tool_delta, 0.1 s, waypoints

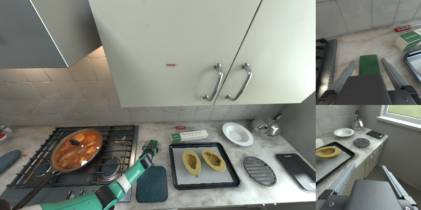R 389 616 -58, 69 54 48, 57 0 -82, 80. L -38 766 415, 13 63 77, 98 0 -17, 80. Base. Head 55 41. Camera 1727, 0 66 75, 100 0 0

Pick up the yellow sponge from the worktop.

R500500500 L485501516500500500500 B500500500
